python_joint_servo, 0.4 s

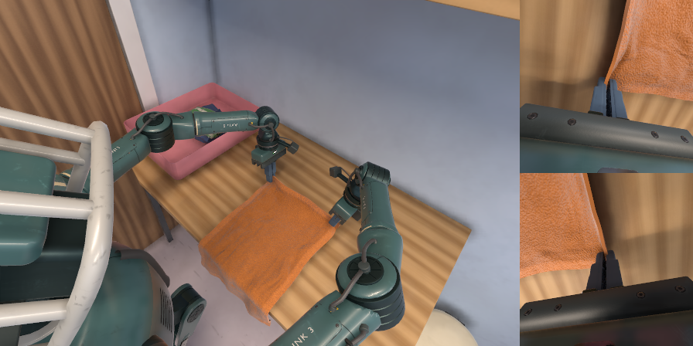R joints 98 13 -118 46 -52 76 -65, 607 -118 805, -8 20 -98, 100 1 -8, 3. L joints 91 18 -97 49 -73 83 -60, 604 128 804, -6 -20 -98, -100 -1 7, 4. Torso joints 255. Base. Camera 124 -270 1475, 51 47 -72, 70 -72 2
right.servo_j([1.716, 0.228, -2.066, 0.798, -0.916, 1.329, -1.133])
right.gripper.move(0.003)
left.servo_j([1.582, 0.315, -1.695, 0.861, -1.277, 1.440, -1.039])
left.gripper.move(0.004)
torso.move(0.255)
base.move(0.000, 0.000, 0.000)

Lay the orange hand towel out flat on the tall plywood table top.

right.servo_j([1.720, 0.232, -2.066, 0.806, -0.916, 1.328, -1.130])
right.gripper.move(0.000)
left.servo_j([1.584, 0.320, -1.695, 0.870, -1.277, 1.440, -1.034])
left.gripper.move(0.006)
base.move(0.091, 0.000, 0.002)
